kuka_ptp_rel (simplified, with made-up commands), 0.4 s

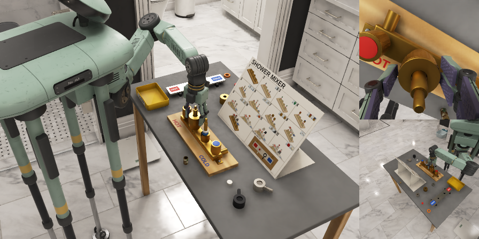R joints -26 108 74 134 66 88 -119, 451 -231 94, 0 0 -100, 16 -99 0, 62. Torso joints 618. Base. Camera -396 -980 1022, 55 54 -64, 70 -71 0

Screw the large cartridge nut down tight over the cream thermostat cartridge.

PTP_REL {A1 0.03, A2 -0.21, A3 -0.35, A4 -0.09, A5 -0.03, A6 0.34, A7 -22.94}
SET_torso({t1 -1.6})
